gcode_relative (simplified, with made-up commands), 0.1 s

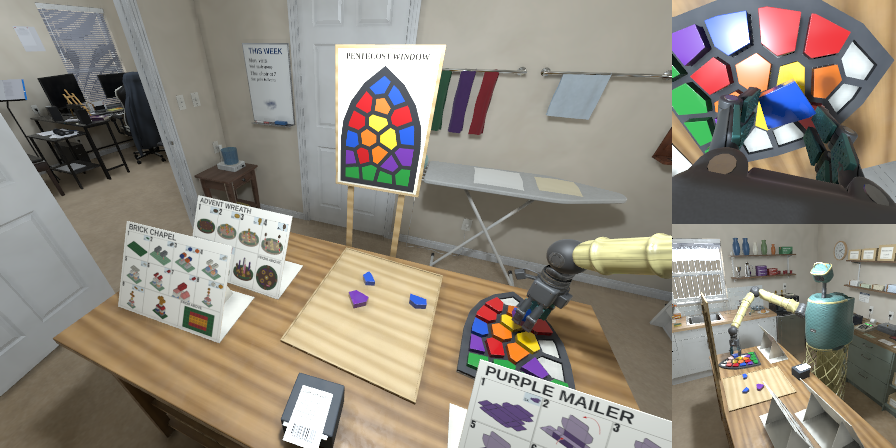R 660 -572 956, 1 1 -100, 50 -87 -1, 69. Base. Head 0 33. Camera 139 -2 1627, 83 0 -55, 0 -100 0

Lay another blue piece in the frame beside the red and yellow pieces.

G91 G1 X-13.4 Y-16.9 Z-5.2 A-0.2 B-0.1 C1.5 S57.1
